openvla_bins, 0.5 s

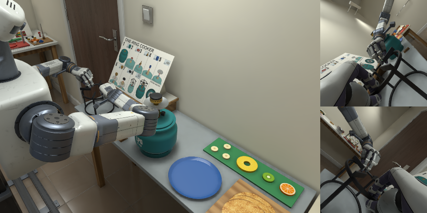R -304 -55 1336, -22 34 92, -48 -85 20, 2, tips 15 35 125, 23 51 125, 6 54 125, -10 41 60, -21 40 55. L -416 -123 1436, 58 76 28, -61 18 77, 2, tips 15 -34 124, 24 -49 125, 7 -53 125, -10 -42 59, -22 -40 54. Base. Camera 820, 2 -83 -56

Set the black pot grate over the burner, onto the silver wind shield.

129 109 114 128 128 128 0 128 128 128 128 127 128 128 128 128 128 129 127 128 128 127 129 109 115 128 128 128 0 129 127 128 127 129 127 128 128 128 128 127 127 128 127 127 128 128 128
